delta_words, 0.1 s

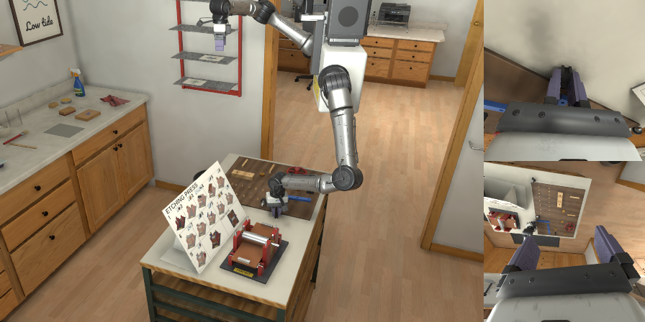R -95 496 1935, 0 100 0, 5 0 100, 94. L 172 1171 1533, 0 100 0, -100 0 -9, 15. Base. Camera 1195, 0 50 86, 100 -1 0

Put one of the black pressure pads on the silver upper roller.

R right 0 L up 10 close 15 B500500500
